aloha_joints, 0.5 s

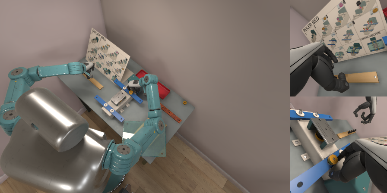R joints 54 22 -36 74 74 -85 -57, 534 -128 100, -1 1 -100, 6 100 0, 20, tips 16 24 124, 15 75 126, 6 43 74. L joints 75 43 -77 109 40 -81 72, 541 186 151, 0 0 -100, -99 -11 0, 21, tips 17 -22 106, 17 -72 107, 6 -43 74. Torso joints 319. Base. Camera 19 -303 1120, 44 7 -90, 30 -95 7
[1.313, 0.751, -1.338, 1.901, 0.695, -1.411, 1.254, 0.22, 0.017, -0.022, 0.106, 0.017, -0.072, 0.107, 0.006, -0.043, 0.074, 0.950, 0.385, -0.634, 1.292, 1.287, -1.491, -0.999, 0.21, 0.016, 0.024, 0.124, 0.015, 0.075, 0.126, 0.006, 0.043, 0.074, 0.319, 0.000, 0.000, 0.000]

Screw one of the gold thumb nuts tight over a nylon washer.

[1.313, 0.755, -1.337, 1.907, 0.695, -1.411, 1.256, 0.22, 0.017, -0.022, 0.106, 0.016, -0.073, 0.107, 0.006, -0.043, 0.073, 0.900, 0.370, -0.660, 1.431, 1.239, -1.474, -0.875, 0.19, 0.015, 0.023, 0.124, 0.015, 0.069, 0.125, 0.006, 0.043, 0.074, 0.319, 0.000, 0.000, -0.001]
